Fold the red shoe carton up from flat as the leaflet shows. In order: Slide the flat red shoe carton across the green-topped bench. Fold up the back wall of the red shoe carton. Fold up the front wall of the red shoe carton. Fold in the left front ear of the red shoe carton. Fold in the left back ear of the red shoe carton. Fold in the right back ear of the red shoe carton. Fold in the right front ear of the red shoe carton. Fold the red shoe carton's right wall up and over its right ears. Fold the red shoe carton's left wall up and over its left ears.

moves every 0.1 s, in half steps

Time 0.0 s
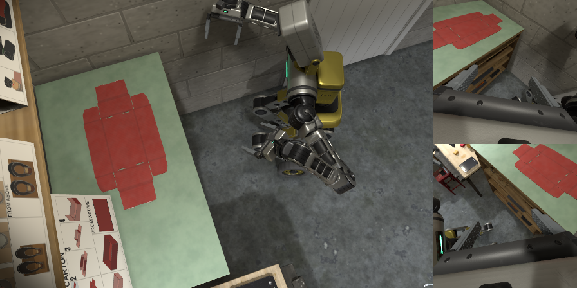C570 R503791464481575437403494523110e522816526 L531808369436556553563499578110e617828330

hold
R500494500 L500496500
R500482500e500482500 L500482500e500482500
R500466500e500466500 L500466500e500464500
R500454500e500454500 L500452500e497456499
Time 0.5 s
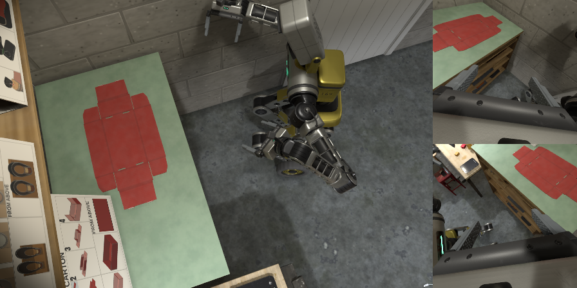C570 R503786464481575437403494523110e522812526 L532802369436556553563499578110e617824330

R500450500e502450499 L500448500e495454498
R500458500e500460500 L500458500e497462499
R500462500e500462500 L500462500e500464500
R500464500e500464500 L500464500e501462502
R500466500e500466500 L500466500e501466502
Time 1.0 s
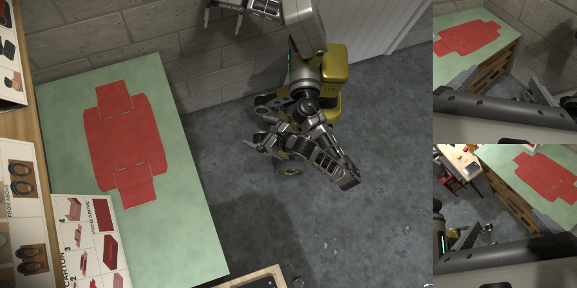C570 R503774464481575437403494523110e522800526 L532791369436556553563499578110e616812329

R500470500e498470501 L500470500e503468501
R500482500e499482503 L500482500e508476503
hold
hold
hold
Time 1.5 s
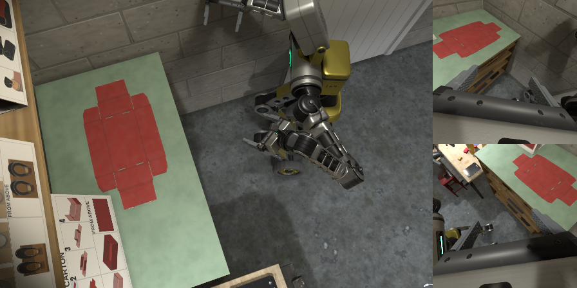C570 R502771465481575437403494523110e522796526 L531788369436556553563499578110e617808330

hold
hold
B500500503
B500500509
L500500500 B500500518
B500500528
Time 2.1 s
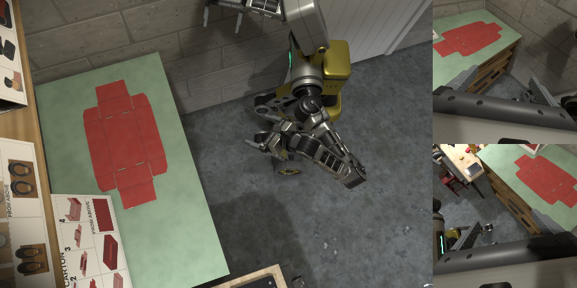C570 R502771463482575436402494521110e520796524 L533788368435556552561499579110e621807330

B500500537
L502500499 B500500545
R501500497 B500500553
B500500560
B500500565
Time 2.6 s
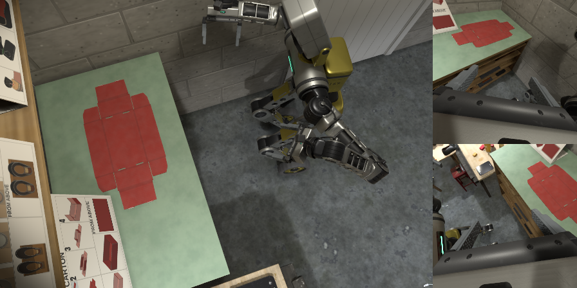C570 R502771443495575434400494502110e508796508 L551788356426556538545499589110e643808336

L502500499 B500500570
B500500574
B500500577
B500500579
B500500580
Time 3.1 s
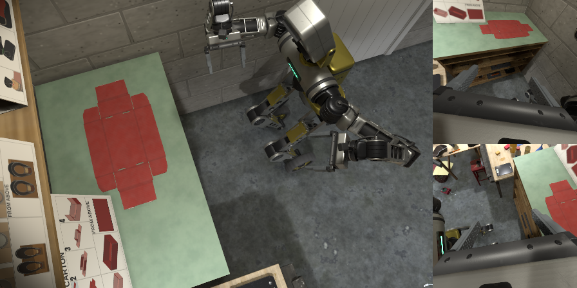C570 R509771415514575435404494473110e496796479 L580788345419556516518499598110e674808352

B500500580
B500500578
B500500575
B500500572
B500500568
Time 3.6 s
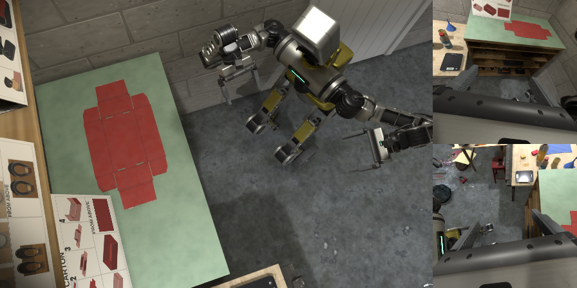C570 R524771389532575442416494446110e493796447 L613788343418556491489499599110e700808378

B500500562
B500500555
B500500547
L497500499 B500500539
B500500531
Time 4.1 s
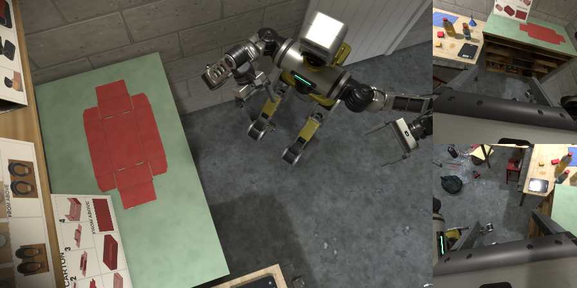C570 R538771375543575450428494431110e496796425 L634788348421556475469499595110e713808399

R498500501 B500500523
B500500514
R498500501 B502500505
B510500500
R497500499 B523500499
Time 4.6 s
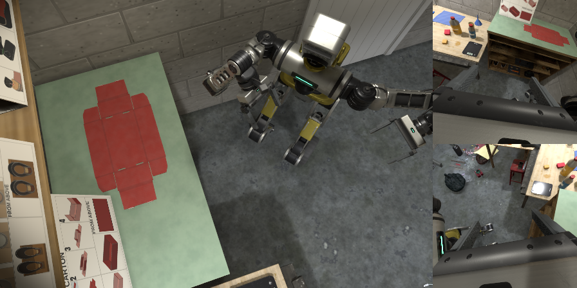C570 R541771371545575451432494427110e497796419 L638787348422556471465499593110e714808402

B538500500
B549500500
B556500500
B558500500
L499500498 B556500500
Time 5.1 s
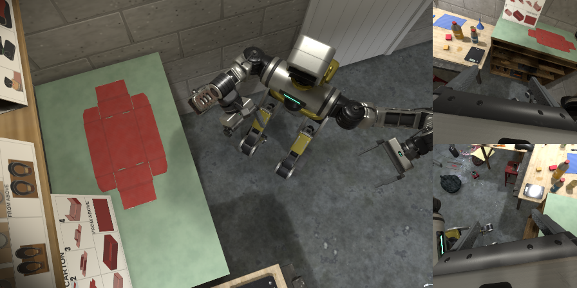C570 R525771349545575451431494427110e482796397 L623788326422556471465499593110e699808380

B550500500
B540500500
B527500500
B513500500
B504500496
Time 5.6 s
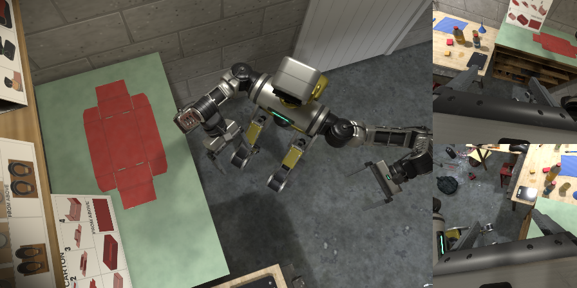C570 R514771333545575452431495427110e471796381 L612788310422556471465499594110e689807364

B503500486
B507500473
B512500461
L496500500 B516499450
R498500501 B519499441
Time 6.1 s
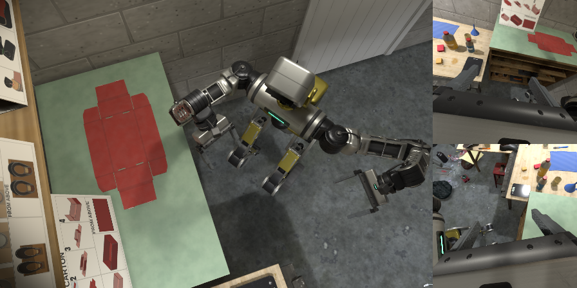C570 R503771337539575447423494436110e465796390 L597788303419556481476499597110e679807348

L497500499 B521499434
R498500501 B522499429
B523498426
L498500501 B523498425
B523498426
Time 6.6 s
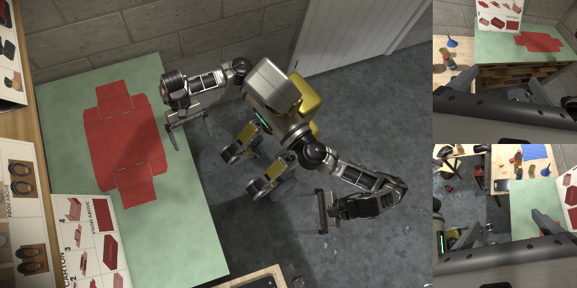C570 R477771351523575438409494459110e455796412 L557788292417556503503499600110e649807313

B522499430
B519499436
B517499444
B514499454
L502500499 B511500465
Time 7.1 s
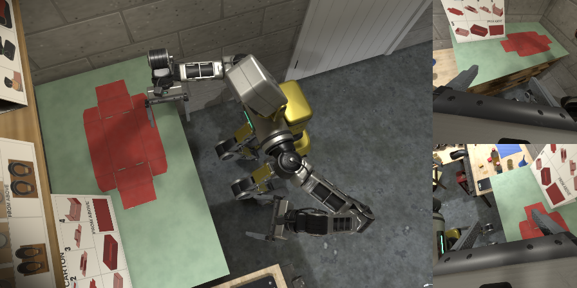C570 R459771366509575434402494480110e451796432 L525788292420556521524499597110e618807291

R502500499 B507500477
B503500490
R501500497 L504500500
hold
hold
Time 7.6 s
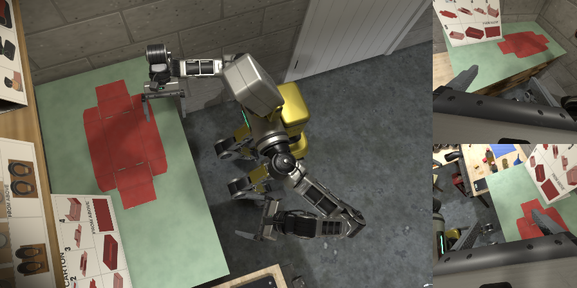C570 R455771371506575434401494485110e451796435 L518788292421556525530499595110e612808288

hold
hold
hold
R475522504504514500500e497502529 L484502499500506500466
R451546510512528501500e495502552 L469504496501510502460
R441556513512534501500e497502560 L460504496501512502460
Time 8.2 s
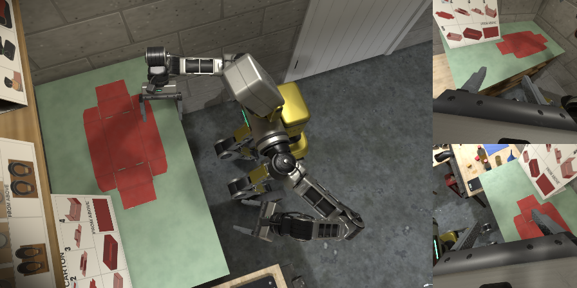C570 R450776372499578437400494495110e450796441 L514788292422555529534499594070e609807285

R446556512512534501500e501500563 L460504496501512502460
R445558515511534499500e504496559 L453508497501514502460
R442560519511534499500e506494555 L442510496503518501470
R441564521511534499500e508492550 L424518501503522501500
R441566521509534500500e506502537 L413524507501524502500
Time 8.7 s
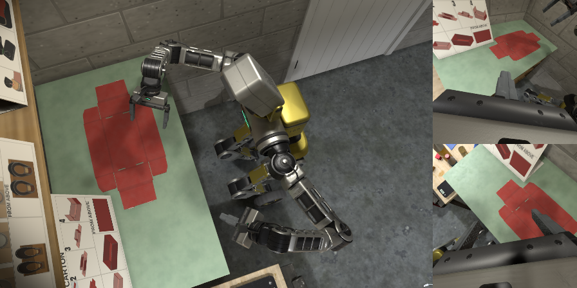C570 R434793376480584449404494527110e451795457 L499791291427554542548497587000e596805275

R442566523506534499500 L412530512501522502500
R445568524506534499500 L412534517500522500500
R447570523504534500500 L414540522499522498500
R446570521503534501500 L417544527499520498500
R447570523503536501500 L422546532497518499500
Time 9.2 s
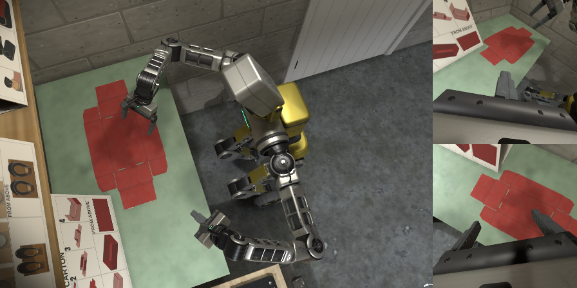C570 R419812382466586462418492556110e451802462 L475801296438554557566497575000e572806266

R447570523501536502500 L426548536496518497500
R448570522497534504500 L429550541496518497500
R448570520496534505500 L431552545495518498500
R449570520492534506500 L437556548495518498500e426510505
R449570520491534509500 L441558551495518498500e429512510
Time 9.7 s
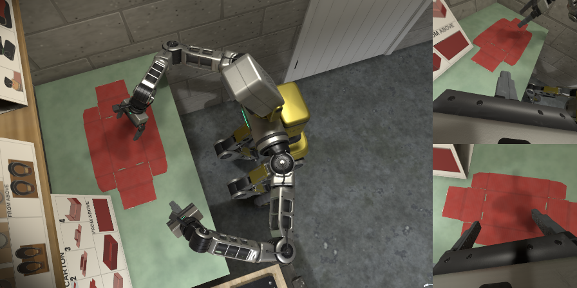C570 R404831388452584474441492581110e452811466 L455815308451558565579498562000e549810265

R449572520489532510500 L444558554493518499500
R451572519488530511500 L450562555492516497500
R455570521486528512500 L456558554492516497500
R461562520485524510500 L463552551495514498500
R473542514490514507500 L476534533496510500500
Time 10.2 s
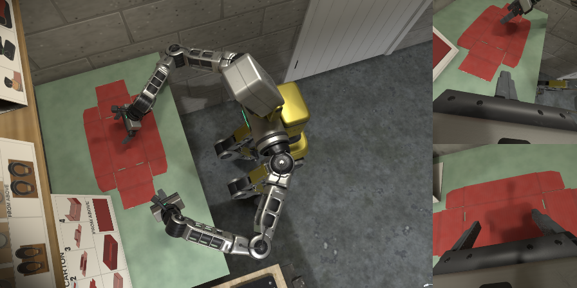C570 R392849393439577479464498593110e455822469 L443830321462563568587499549000e530815270

R488518506496506505500 L489514514
R496504502 L497504504
R498502501500502500500 L498502501500500500500
hold
R502500499500500500500
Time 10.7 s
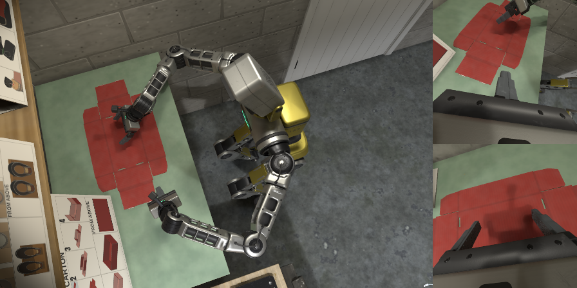C570 R389853394436574480470500595110e455824469 L441834325464564568589500546000e528816271

hold
R500500500
L500500500
Re496482502
Re495460507
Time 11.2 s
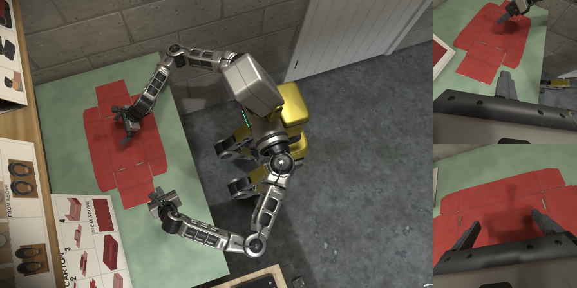C570 R389853394436574480469500595110e455822470 L441834325464564568589500546000e528816271

Re495452507
Re496452505
Re496452502
Re496450500
R500500500e499450498 Le500502500
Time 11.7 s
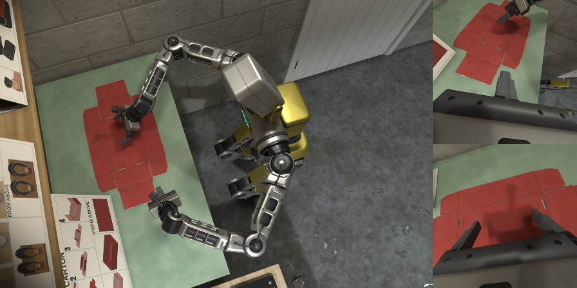C570 R389853394436574480470500595110e454809471 L441834325464564568589500546000e528816271

Re500450496
Re501452493
Re502454490
hold
hold
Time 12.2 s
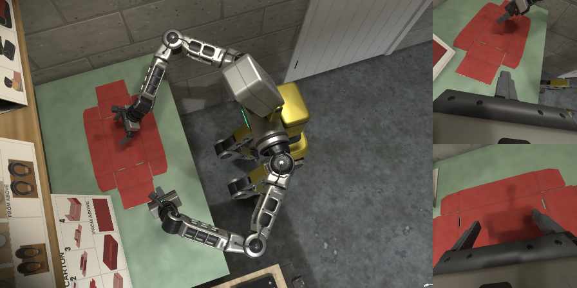C570 R389853394436574479469500595110e454798469 L441833325464564568589500546000e528816271

hold
R504524498503500492500 L490506503
R504548495504500482500 L481514507500502500500
R503556494506498481500 L477518508
R503550494507498483500 L479516507500502500500
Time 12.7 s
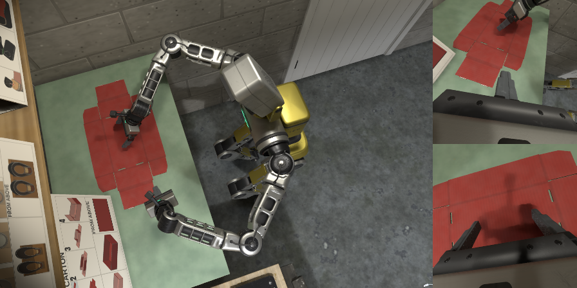C570 R390863393445582482469500595110e453800466 L437836326465564568589500546000e525817273

R503540496504500487500 L480514506500502500500
R506530499503500492500e496504488 L479516507500502500500
R532518501505500488500 L479516507500502500500
R564518501507500478500 L477516508500502500500
R580518501508500476500 L477516508500502500500
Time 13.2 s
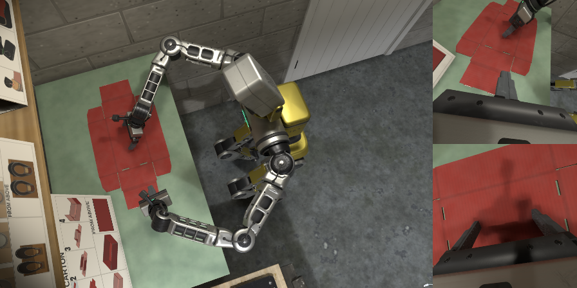C570 R396866393454588485469500595110e452801464 L431840328467564569590500544000e519819276

R581518501508500476500 L479516507500502500500
R581518501508500476500 L479516507500502500500
R581518501508500476500 L477516508
R582518498508500476500 L477516508500502500500
R580518494508500476500e499494494 L479514507
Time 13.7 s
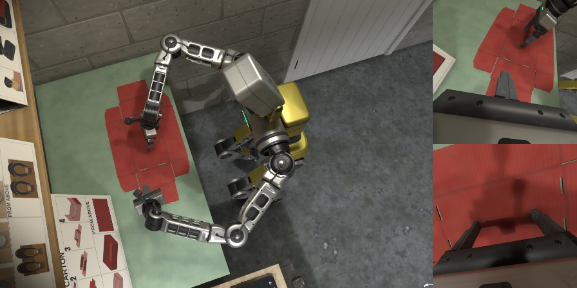C570 R419867392473596491469500595110e452799465 L425845330468564570591500541000e513820280

R579518484508498476500e495494478 L479514507500502500500
R576516469507498478500 L477516508
R567516452504500482500 L476516506498502501500
R558516438504500487500 L478516505
R552516430503500489500 L478514505500502500500
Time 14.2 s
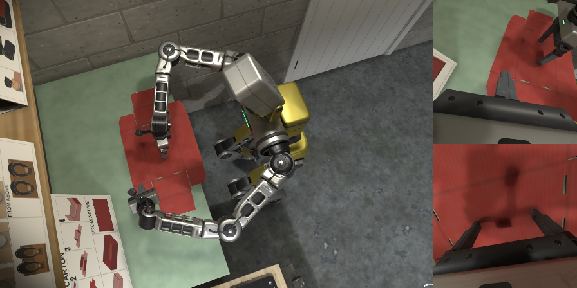C570 R434867382486599496469500595110e451797454 L420848331469564570592500540000e508821285

R548516428503500489500 L476516506
R545516427502500490500 L477516508500502500500
R544516432503498492500 L479516507500502500500
R529518456 L478514505500502500500
R512520485 L479514504500502500500
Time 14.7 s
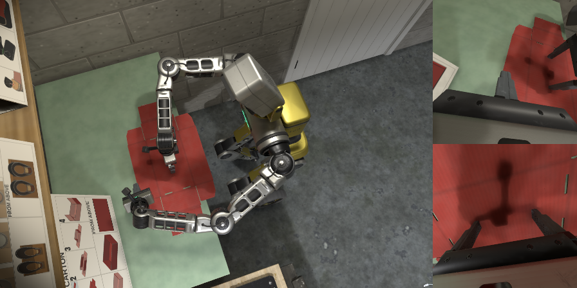C570 R444867365493600498469500595110e450799437 L413853333471564571593500538000e501822292

R504522498 L487510505
hold
L497502499
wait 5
L498502496
hold
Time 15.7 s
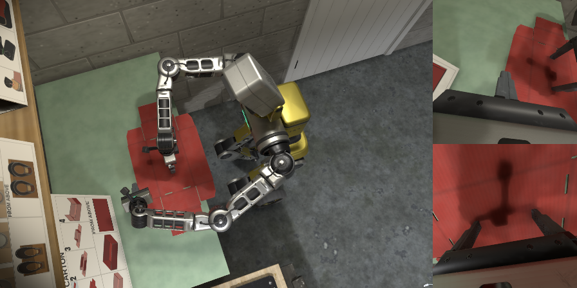C570 R444867365493600498469500595110e450799437 L412854334471564571593500537000e500822294

hold
L497502499
hold
L497506499
L488524504
L480544508
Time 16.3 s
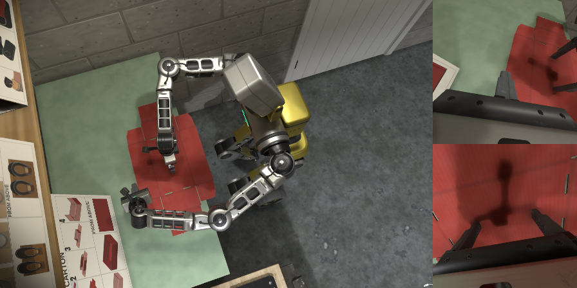C570 R444867365493600498469500595110e450799437 L411855334471564571593500537000e499823295

L480552508
L483550507
L491538505500500500500
L499526503
L510516502
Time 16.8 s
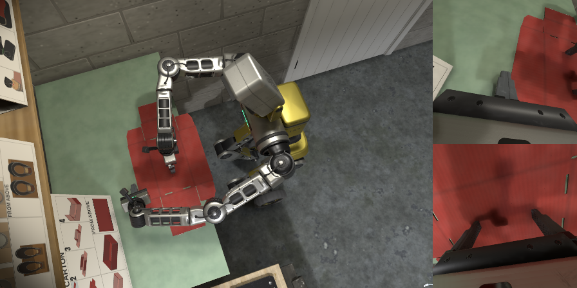C570 R444867365493600498469500595110e450799437 L408866336471564571593500537000e495826302

L517504502
L515492503
L511476503
L513460507
L518454509
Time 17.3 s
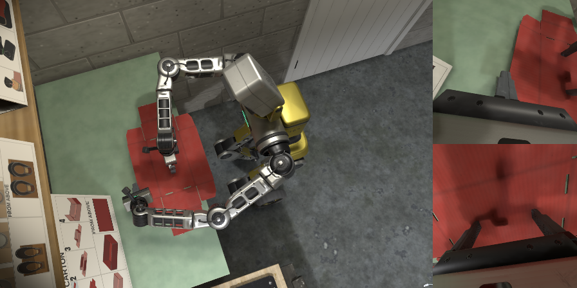C570 R445867365494600498468500595110e450799437 L411862336470564570592501538000e499826296

L529450512501504497500
L537446515
L553452520
L569462525e548488448
L583484529e556492446
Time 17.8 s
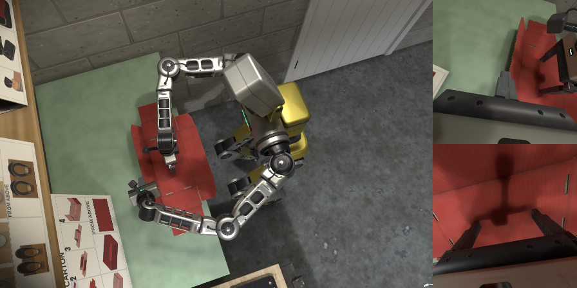C570 R445867365494600498468500595110e450799437 L421848339470564571593502538000e508822285

R498522501500502500500 L590506530e558502452
L587532529e557516462
L576552526
L549550515
L514524506
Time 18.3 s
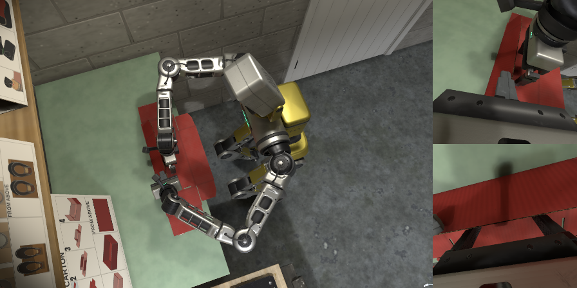C570 R445867365494600498468500595110e450799437 L441852346471564571593501537000e521824276

L474490493
L442474483
L425478478
L425492478
L431502480
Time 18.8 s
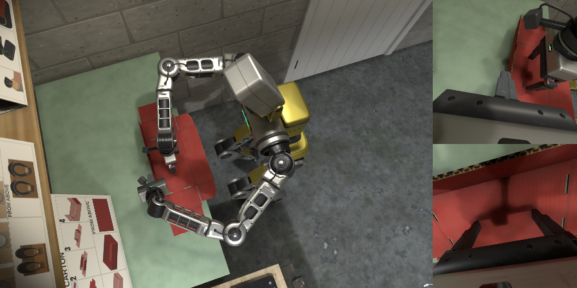C570 R445867365494600498468500595110e450799437 L427848342472564571593500536000e511822283

L444500479
L486476478
L534454478500502500500
L572468487500504500500
L592494499500504500500
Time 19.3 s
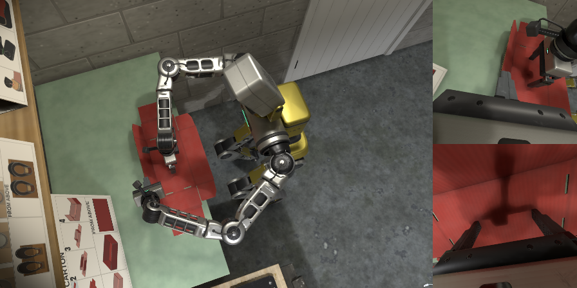C570 R445867365494600498468500595110e450799437 L429842337473564572594500535000e512819281

L599510512500504500500
L596518524500506500500
L594524533502506499500e565504469
L593526535501506497500
L594526537501506497500
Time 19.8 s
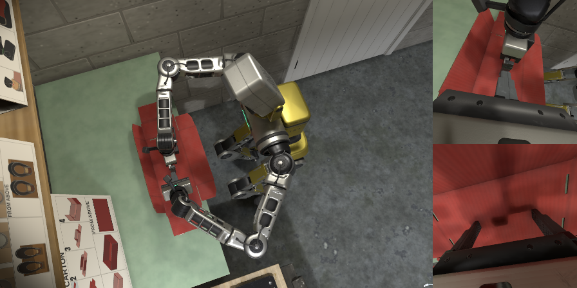C570 R445867365494600498468500595110e450799437 L453845343475564573595501532000e532821270

L592528538502506499500
L592526538
L592526538499504498500
L589528537499506498500
L585532537502506499500
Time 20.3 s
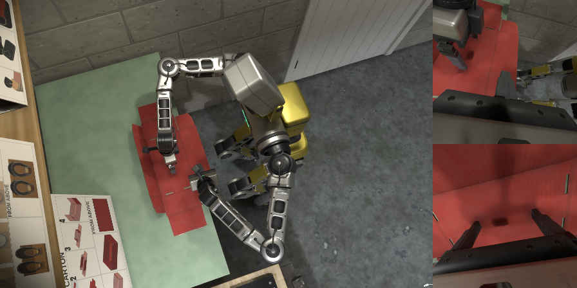C570 R445867365494600498468500595110e450799437 L481853355479565573596501527000e546821267

L568548539
L544560538
L522544525
L506520508e496500500
Le494494501
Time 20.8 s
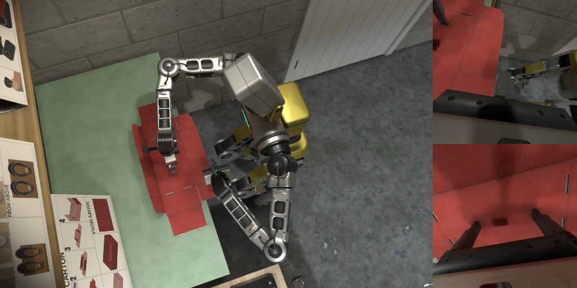C570 R445867365494600498469500595110e450799437 L492863362480564574597500526000e550824267

hold
hold
hold
L498508501
L498516501
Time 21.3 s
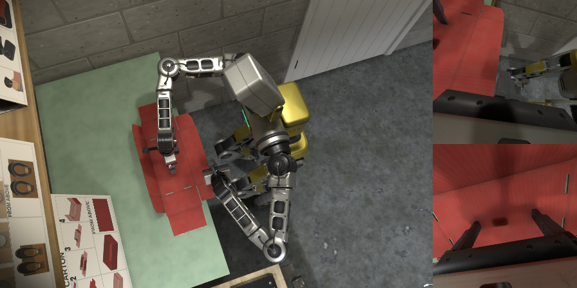C570 R445867365494600498469500595110e450799437 L492864362480564574597500526000e550824267

L497520499
L495518498
L485512497
L476502492
L480486492
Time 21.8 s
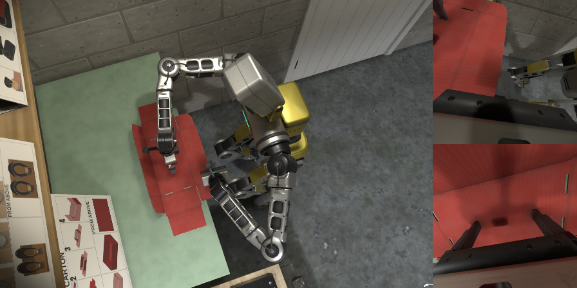C570 R445867365494600498469500595110e450799437 L490867362481564574597499525000e548826267

L483470493
L481458494
L476452492
R504522503 L466448491
L456446489
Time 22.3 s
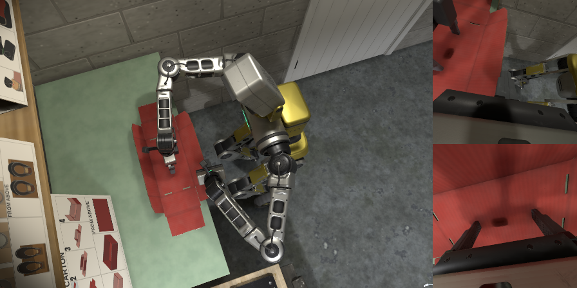C570 R444867365493600498469500595110e450799437 L487857360482565574597499525000e546823267

L442448483
L425458478
L415478474
L409502473
L414524473
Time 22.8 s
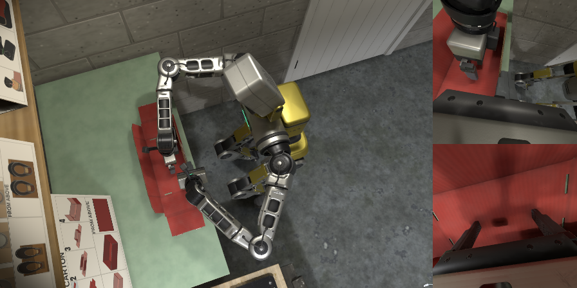C570 R444867365493600498469500595110e450799437 L466848354481564575597500525000e535822270

L424536474
L451532483e478504509
L483516493e494496501
L521490505e514492493
L548474514
